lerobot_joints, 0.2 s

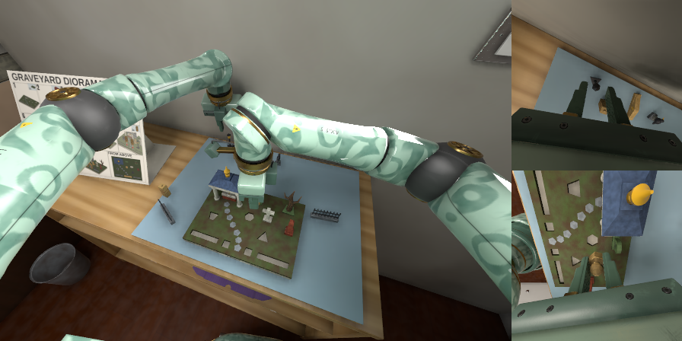R joints 90 5 -80 97 -144 125 135, 431 43 903, 0 -1 -100, 100 2 0, 21. L joints 99 17 -90 50 109 -93 64, 703 169 902, 22 1 -97, 4 -100 0, 31. Torso joints 250. Base. Camera 183 10 1282, 66 8 -74, 12 -99 0
{"right_j1.pos": 89.9, "right_j2.pos": 5.0, "right_j3.pos": -80.4, "right_j4.pos": 96.6, "right_j5.pos": -144.4, "right_j6.pos": 124.6, "right_j7.pos": 134.7, "right_grip.pos": 19, "left_j1.pos": 99.4, "left_j2.pos": 16.6, "left_j3.pos": -90.0, "left_j4.pos": 50.2, "left_j5.pos": 108.7, "left_j6.pos": -92.6, "left_j7.pos": 64.4, "left_grip.pos": 28, "t1.pos": 249.6, "forward.pos": 0.0, "left.pos": 0.0, "turn_left.pos": 0.0}

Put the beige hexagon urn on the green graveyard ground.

{"right_j1.pos": 83.5, "right_j2.pos": 3.2, "right_j3.pos": -81.3, "right_j4.pos": 94.7, "right_j5.pos": -149.6, "right_j6.pos": 122.3, "right_j7.pos": 147.2, "right_grip.pos": 0, "left_j1.pos": 99.3, "left_j2.pos": 16.4, "left_j3.pos": -90.0, "left_j4.pos": 50.1, "left_j5.pos": 108.7, "left_j6.pos": -92.6, "left_j7.pos": 64.2, "left_grip.pos": 28, "t1.pos": 250.0, "forward.pos": 0.0, "left.pos": 0.0, "turn_left.pos": 0.0}
